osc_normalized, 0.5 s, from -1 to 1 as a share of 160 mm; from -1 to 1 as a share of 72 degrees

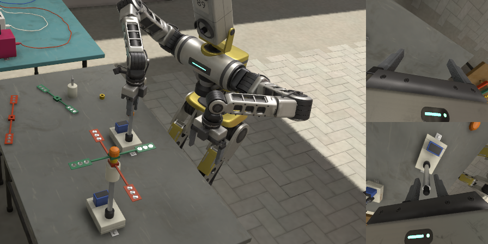R 443 -28 185, 0 0 -100, -93 -36 0, 34. L 400 300 182, 0 0 -100, 0 100 0, 110. Base. Camera 1426 949 1177, -65 -48 -59, -67 72 15

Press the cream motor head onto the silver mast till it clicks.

[-0.002, -0.002, 0.093, 0.000, 0.000, 0.000, 0.38, 0.000, 0.000, 0.000, 0.000, 0.000, 0.000, -1.00, 0.000, 0.000, 0.000]
